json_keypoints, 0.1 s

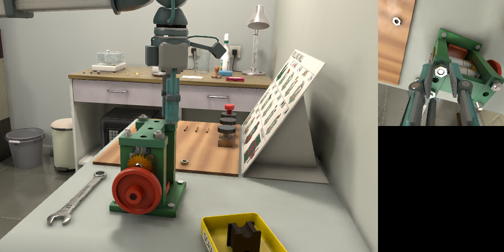R 805 97 167, 0 0 -100, 37 -93 0, 25. Base. Camera 931 -569 336, -13 95 -28, 99 14 3
{"arm": {"points": [804.9, 96.9, 286.9, 796.6, 117.9, 166.8, 813.6, 75.8, 166.9]}, "base": [0.0, 0.0, 0.000]}

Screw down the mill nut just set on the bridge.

{"arm": {"points": [804.9, 96.8, 287.0, 786.0, 109.2, 167.0, 824.1, 84.5, 167.0]}}
